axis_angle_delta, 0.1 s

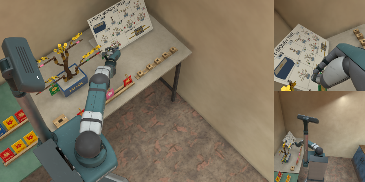R 575 596 206, 5 92 -38, 97 -13 -21, 0, tips 15 37 124, 18 50 125, 7 45 63. Base. Camera -144 -592 2172, 30 38 -88, 78 -63 -1

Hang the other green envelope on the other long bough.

position: 0.0 1.4 0.6; rotation: 0.84 0.53 -0.10 1.8; thumb: 0.3 0.9 -0.3; index: 0.1 -0.9 -0.4; middle: 0.0 0.0 0.0
base: 0.0 0.0 0.0
